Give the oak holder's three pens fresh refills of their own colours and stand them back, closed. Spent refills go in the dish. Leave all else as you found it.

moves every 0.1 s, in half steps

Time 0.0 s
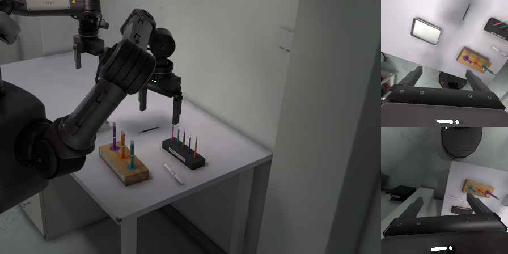C529 R488663561500600500420500560110e472596486 L421675662500600500580500440110e361606614

R498498499 L498500499
R498496499 L498496499
R497492497e502492507 L497490497e506494500
R497482497e502482505 L497482497e504484501
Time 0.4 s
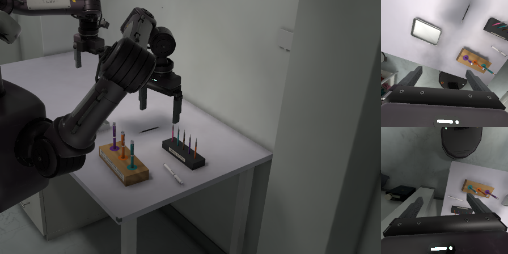C529 R488662561500600500420500560110e472595486 L421674662500600500580500440110e361606614

R496472499e502472505 L497474497e506476502
R498466499e502466507 L496466499e507470503
R498460499e502460507 L498458499e508464501
R498452499e499456508 L498452499e509460499
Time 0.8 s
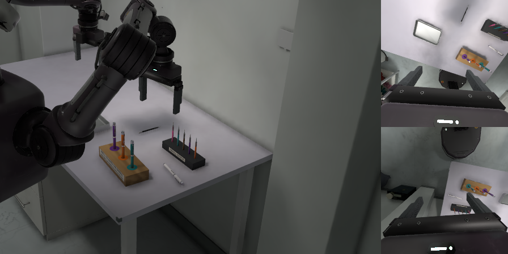C529 R487653561500600500420500560110e472588486 L421665662500600500580500440110e361598614

R499444497e495452509 L499446497e512458496
R497448497e495454507 L497448497e510458495
R496456499e499458508 L497456497e509462499
R498458499e502460507 L496460499e508464501
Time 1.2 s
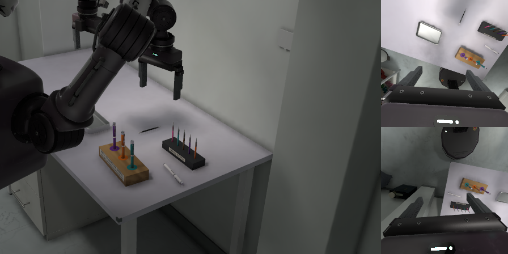C529 R487643561500600500420500560110e471578486 L421655661500600500580500440110e362588614

R500458500e502458507 L498460499e508462501
R498458499e500458506 L498458499e506462500
R496460499e502460507 L497460497e506464502
R496458499e502460507 L497458497e506462500
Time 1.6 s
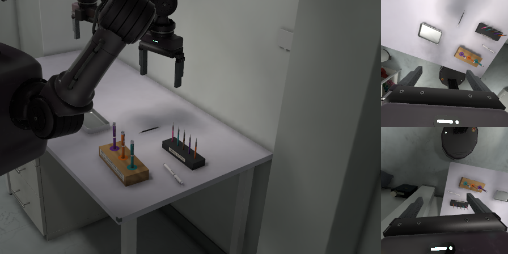C529 R487634561500600500420500560110e471568486 L422646662500600500580500440110e362579614

R497456497e500458506 L496456499e509462499
R499456497e500458506 L496458499e508462501
R498456499e499458508 L497458497e508462501
R498458499e502458507 L497460497e508464501
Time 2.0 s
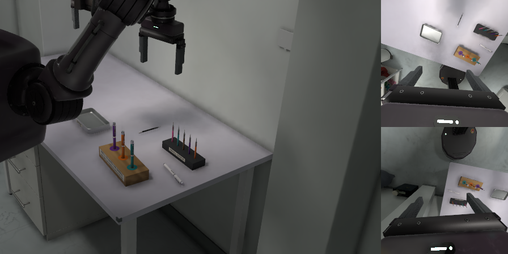C529 R488624561500600500420500560110e471559486 L421636662500600500580500440110e362570614

R496462499e504460508 L498462499e506464502
R496460499e502460507 L496460499e508462501
R498456499e499458508 L497456497e509462499
R499458497e502460507 L497458497e508464501
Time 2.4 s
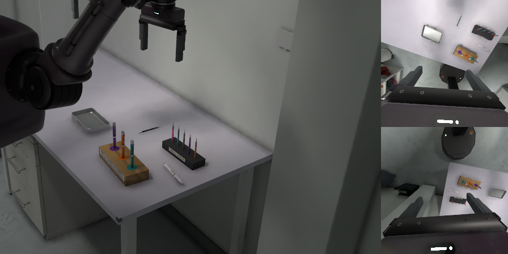C529 R488615561500600500420500560110e471550486 L422627662500600500580500440110e362561614

R497460497e502460507 L497460497e508464501
R496460499e502460507 L496460499e508464501
R498456499e499458508 L496458499e509462499
R498458499e502460507 L496460499e508464501
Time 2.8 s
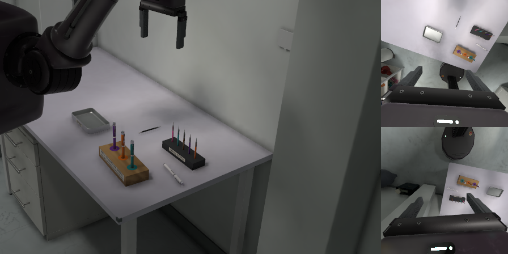C529 R488606561500600500420500560110e471541486 L421618662500600500580500440110e361552614

R497460497e502460507 L497460497e508464501
R497460497e502460507 L497460497e508464501
R496458499e501458509 L497458497e508464501
R496458499e501458509 L496458499e508464501
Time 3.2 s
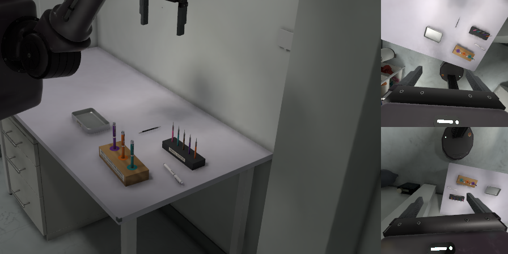C529 R487598561500600500420500560110e471532486 L421610661500600500580500440110e361543614

R498462499e504460508 L498464499e507464503
R498470499e509464505 L498472499e504466506
R496478499e506474507 L497480497e504478506
R497488497e502486507 L497486497e506490502
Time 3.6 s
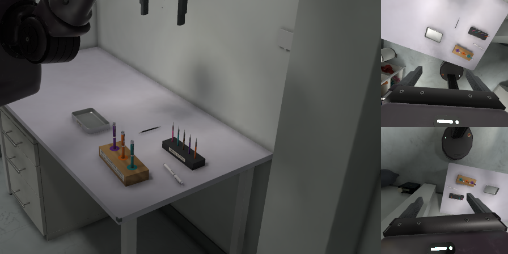C529 R487592561500600500420500560110e472525486 L422604662500600500580500440110e361535615

hold
hold
hold
hold
B501501498
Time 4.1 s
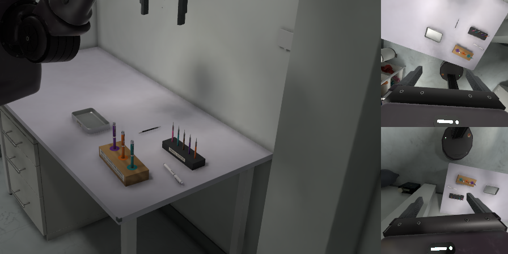C529 R488592561500600500420500560110e472524486 L422604662500600500580500440110e361535615

B503505491
B507511480
B512517467
B516523456
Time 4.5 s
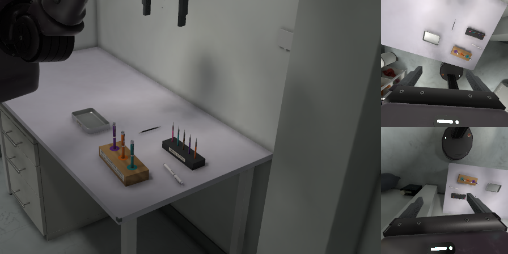C529 R489592558500600500425500566110e469524485 L430603663500600500575500434110e365535620

B519529447
B523533439
B526535432
B527537427
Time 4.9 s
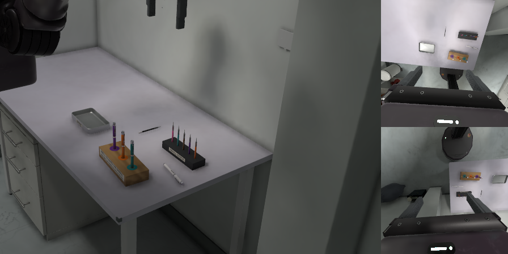C529 R490592554500600500439500579110e457524485 L453604668500600500561500421110e380535636

B528539424
B529539424
B528538426
B526536429
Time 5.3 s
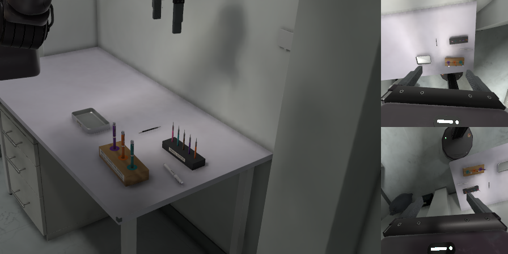C529 R491592547500600500459500591110e443524487 L481604666500600500541500409110e402535652

B524534434
B522531441
L495498496 B519526450
B515521460
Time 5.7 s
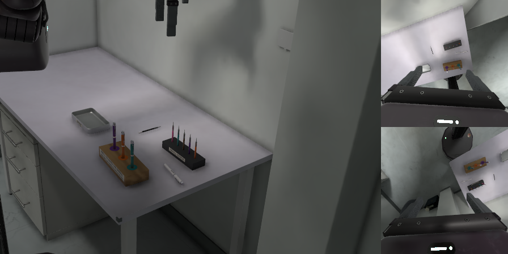C529 R490592542500600500475500597110e432524491 L501604662500600500525500403110e422535661

B510515471
B505509483
hold
hold
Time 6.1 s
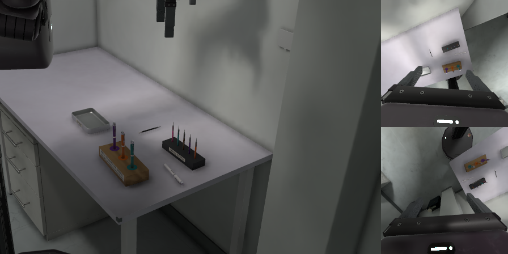C529 R489592540500600500479500598110e428524493 L506604660500600500521500402110e429535664

hold
hold
hold
hold
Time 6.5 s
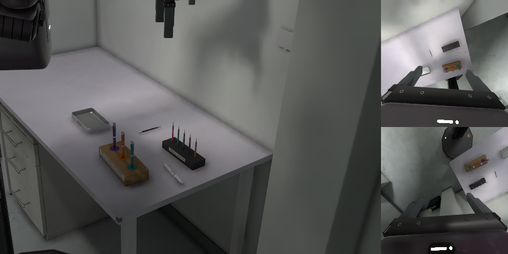C529 R489592540500600500479500598110e428524493 L505604659500600500521500402110e429535663

hold
hold
hold
hold
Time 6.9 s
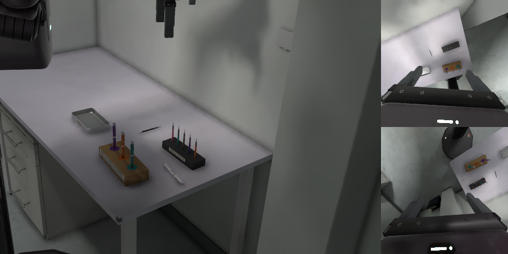C529 R489592540500600500479500598110e428524493 L505604659500600500521500402110e429535664

hold
L498506499500502500500
L500516496502506501500
L500528494501510503500
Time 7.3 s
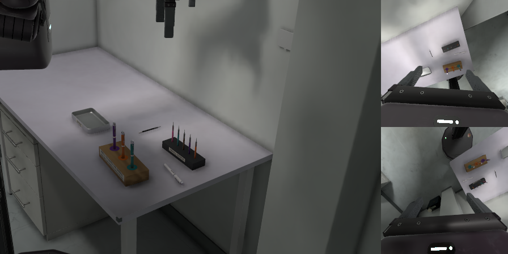C529 R489592540500600500479500598110e428524493 L506606658499600501518501402110e429535664

L500542489503516503500
L500556483503520503500e526532504
L500566477502524505500e532540506
L500578472502530505500e535544504
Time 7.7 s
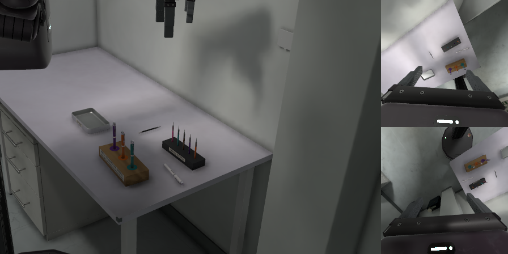C529 R489592540500600500479500598110e428524493 L507619654496600503501503400110e434541665

L499588463501534503500e534548506
L497598456499538502500e533556508
L494602448497542501500e534562506
L491606439496544499500e533568508
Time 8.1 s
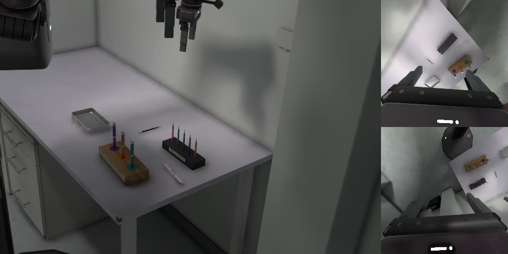C529 R490592540500600500479500598110e428524493 L507641644495600504471502404110e440552667

L486606430495544496500e531574509
L481606420491544495500e527580508
L478602411488544491500e522586508
L476594405485542488500e518592509
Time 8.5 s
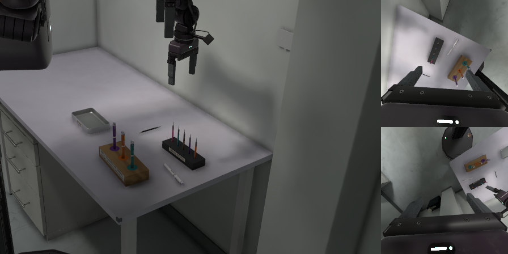C529 R489592540500600500479500598110e428524493 L503665625501600498441499420110e446569670

L473584400482540485500e511592511
L470574397481536482500e505596508
L470560397482530480500e495600509
L471546401481524478500e488600508
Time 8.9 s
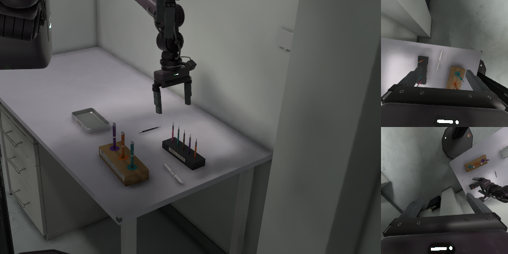C529 R489592540500600500479500598110e428524493 L497680602512598483422498438110e447590672

L474532409481520476500e483594506
L477522419482514474500e474596505
L483510432485508473500e468592505
L488502446486502474500e462588505
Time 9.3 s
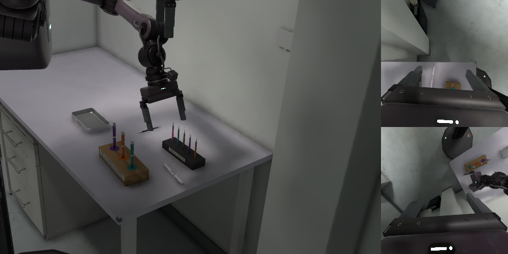C529 R489592540500600500479500598110e428524493 L493684585528591469417507445110e442611673

L491496462488496476500e456584503
L493492478491490478500e451578501
L498490495497488480500e449572500
L498490510500484483500e447564499
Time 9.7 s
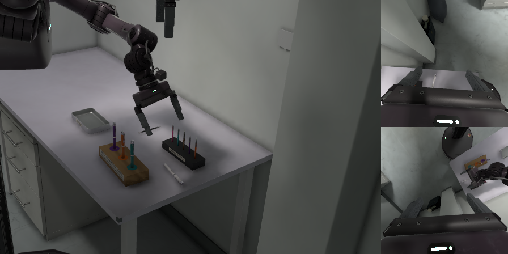C529 R489592540500600500479500598110e428524493 L493683581544584468423517438110e431628673

L496494522501482485500e445558499
L494494532504482489500e447550499
L493498540507482492500e449544498
L492498544509480493500e452538497
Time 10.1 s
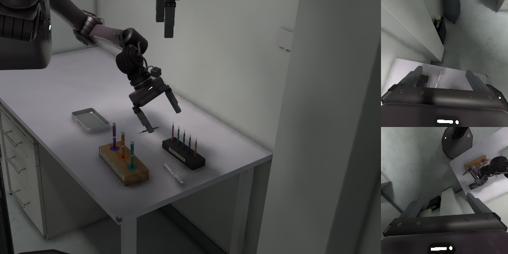C529 R489592540500600500479500598110e429524493 L492682589554581478434525429110e419639673

L489502545508482495500e454532498
L488502544510484497500e458526499
L488502543509484499500e465520497
L488502538508486501500e471516498
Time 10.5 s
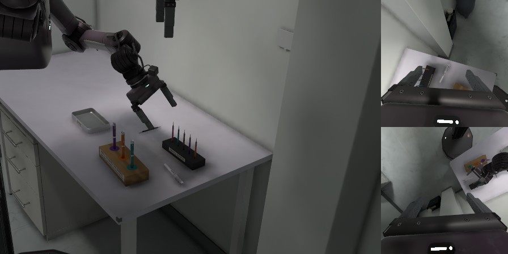C529 R489592540500600500479500598110e429524493 L490683598557581491444531423110e409645673

L488504532506490500500e477512498
L489502524504492500500e483508500
L491500518504494501500
L495500509502498501500
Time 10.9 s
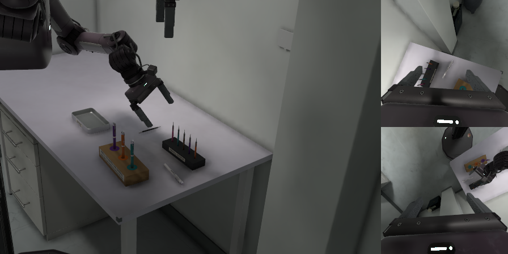C529 R489592540500600500479500598110e429524493 L488683603557582497447533422110e405648672

hold
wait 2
L497498501
hold
L495496502
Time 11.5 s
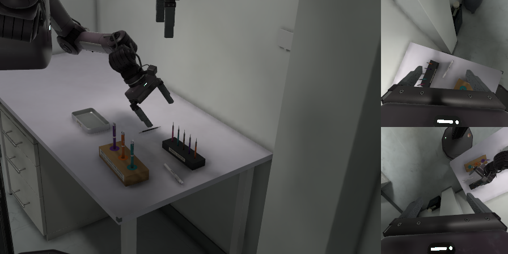C529 R489592540500600500479500598110e429524493 L488683603557582497447533422110e405648673

hold
hold
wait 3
R497498501503496499500
R498498499507492498500
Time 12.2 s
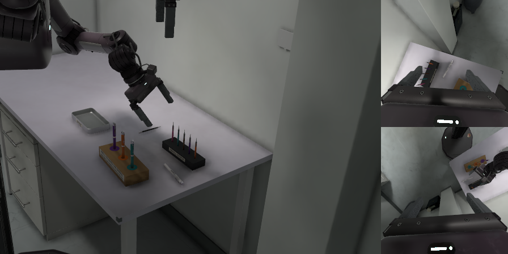C529 R490592540500600502477499597110e428524493 L488683603557582497447533422110e404648673

R496498499511490498500
R496498499513488499500
R497498497514484497500
R498496499517480494500
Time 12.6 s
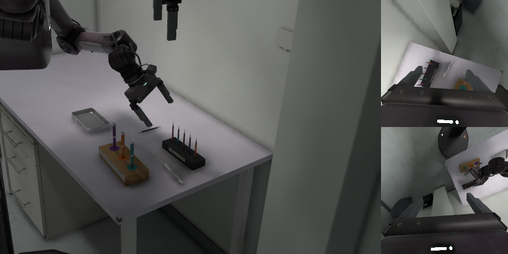C529 R490592539502599512467489594110e427528486 L488683603557582497447533422110e404648673

R497496503520478493500e498536454
R497496503522476491500
R497494503526474488500
R495494507528470487500
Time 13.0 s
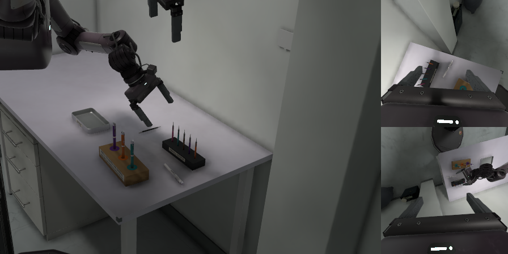C529 R490591540505595531448476582110e425537475 L488683603557582497447533422110e404648672

R495494509529468485500
R493510506528462483500e501568451
R485540499521454484500e511572459
R479568494514448490500e512566468
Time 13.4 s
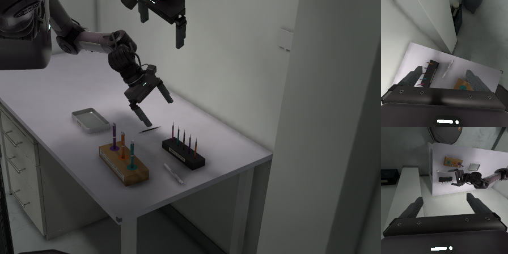C529 R488596540502587549423470556110e424552464 L488683603557582497447533422110e404648673

R473582492512446492500e511558476
R466584494514444490500e508556479
R456582498517444489500e505558481
R449582500519444488500e504560484
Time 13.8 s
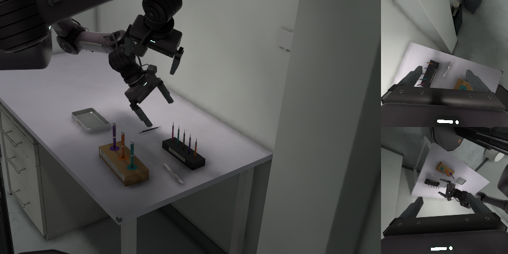C529 R480615538485581556405472516110e426566459 L488683603557582497447533422110e404648673

R447580504520446486500e501560485
R452584508524448481500e496558488
R477600515526456469500
R511624521524470453500
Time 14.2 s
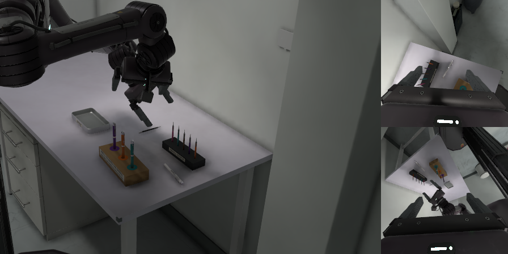C529 R474637541479574564403492477110e424581456 L488683603557582497447533422110e404648673

R531636526518482447500
R531636531511490447500e483566500
R523628534506494449500e480572503
R514618537503496452500e481568506
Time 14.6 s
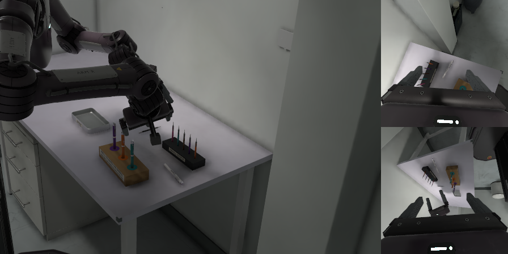C529 R480666548501572570410530469110e420597456 L488683603557582497447533422110e405647673

R504608536499500457500e479564509
R494598534494502464500e479562511
R486588531490502469500e480556514
R479578528486502474500e482550515
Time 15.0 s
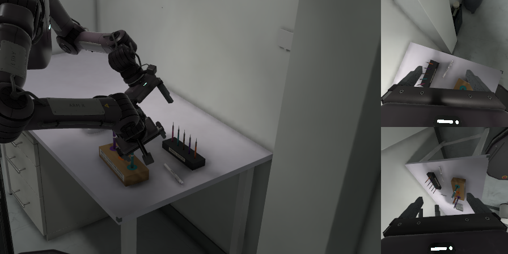C529 R478687555519572567420551467110e416610458 L488683603557582497447533422110e404648673

R473570526487502478500e482546515
R471558526487502482500e484542515
R471548521488500487500e486534514
R471540519488500491500e489528513
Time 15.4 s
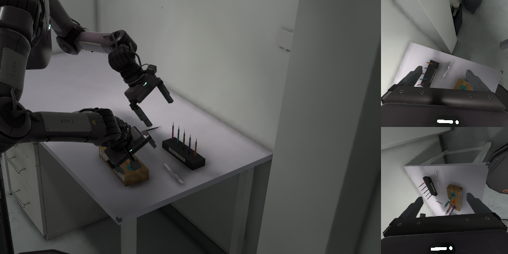C529 R472700560528575560427557462110e412619461 L488683603557582497447533422110e404648673

R474532514489500494500
R479522511491500495500
R482514508
R489506507496500499500
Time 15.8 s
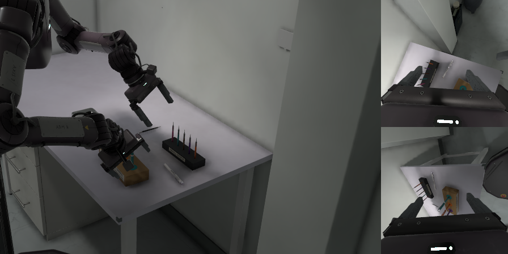C529 R468705562530578556428557459110e410623463 L488683603557582497447533422110e405647673

R495502502
hold
hold
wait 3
R496498500
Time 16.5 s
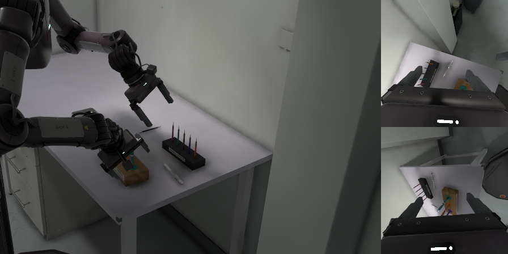C529 R468705562530578555428557459110e410623463 L488683603557582497447533422110e405647673

hold
hold
R499498504501498498460 L497500501500498500460
R494504511499496491460 L492504504494488504460
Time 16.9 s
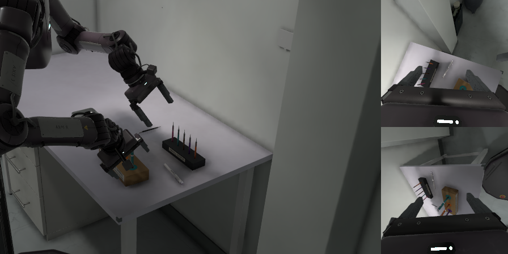C529 R468705562531577555430558458110e410623463 L488683603557582497449533421110e405647673

R491510518495494479460 L483510504485476507460
R486518531490488464500 L474516505474456512500
R481526544487484450460 L469520508466438517500
R477530549482480440460 L467522509462426522460
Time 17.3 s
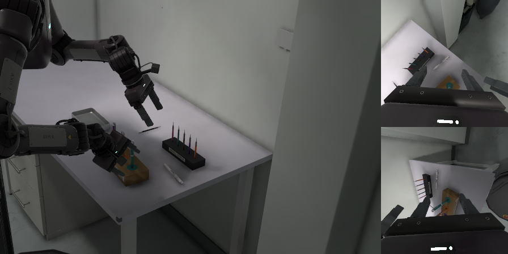C529 R465710570547570554454571447066e403630467 L483687604548588499480509402080e395655663

R475532550475476435460 L467520509462420522460
R473532550470476433471 L467520507464416521460
R470532551468476432500 L470520506469414520469
R464530551463478433500 L470520506473414522500
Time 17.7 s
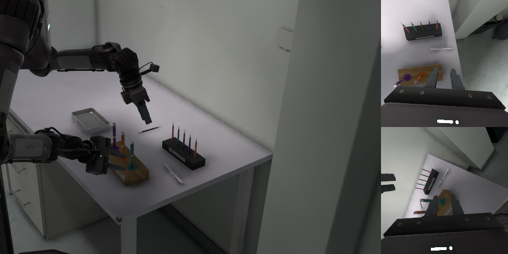C529 R459717581568553551502568427030e394643480 L476692605532595501544486411028e383660648

R463526548459480433500 L470520506475412521500
R462524545456482436500 L469522503478412519500
R462524544455482438500 L470522501482412519500
R471522543456480441500 L472526500485410518500
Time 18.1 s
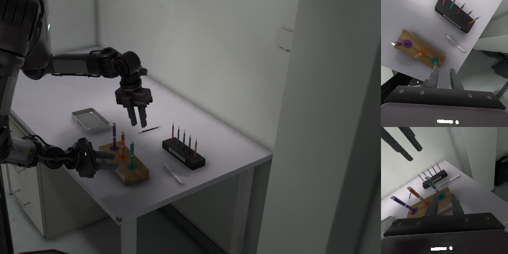C529 R451723591582532548539531413030e389653498 L470697606517599502591485462028e380661642

R483518540458480446500 L475528497487410518500e503502482
R495514530469484463500 L477532498491414518500e503502480
R501510520481488478500 L482530497494422517500e506502485
R501504509490494488500 L486524497496442511500e504500491
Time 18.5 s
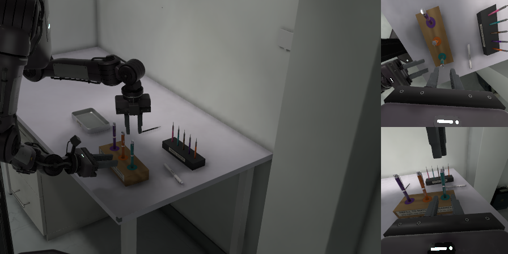C529 R451726597583521551552501415030e391657509 L465704606502600501597498523028e381661639

L490518498497462507500
L494508500499482504500
R498500499
hold
hold
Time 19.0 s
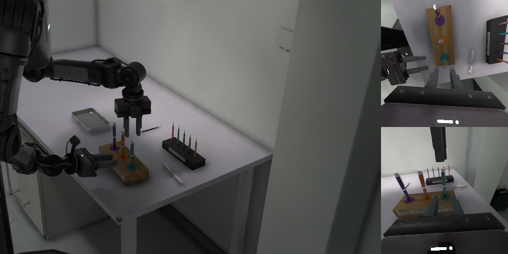C529 R451726597583520551553500415030e391658509 L465706605500600500594500534028e381661638

hold
hold
R506502507 L497508501500498500500
R517506513 L497518501
R529508519 L495532502
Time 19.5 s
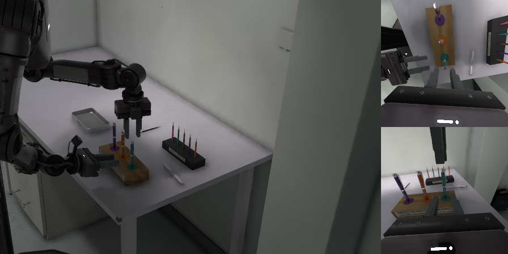C529 R452726598583520551552500415030e392658511 L465708605499600500594500535028e381661638

R535510526 L497542503501498498500
R541512528 L497548501
R541512528 L498546499
R534510523499498502500 L496536499
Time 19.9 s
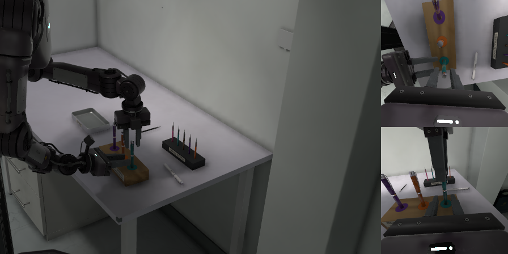C529 R461729604583520551552500415030e396660518 L464718606500600500593500536028e380661638

R527506519 L496522499
R521504512500500500500 L496510499
R514502509 L498502499
hold
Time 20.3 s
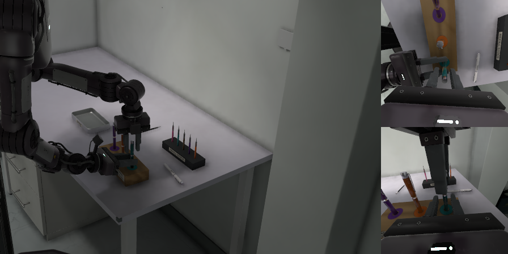C529 R467730607583521552553500415030e399661522 L464721606500600500593500536028e380661638

R500500500
hold
R498500499500500500470 L498498499500500500472
hold
hold
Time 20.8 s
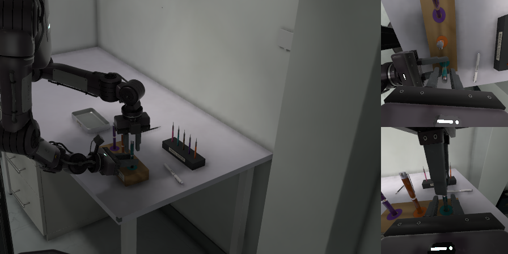C529 R467730607583521552553500415030e399661522 L464721606500600500593500536021e380661638

hold
hold
hold
hold
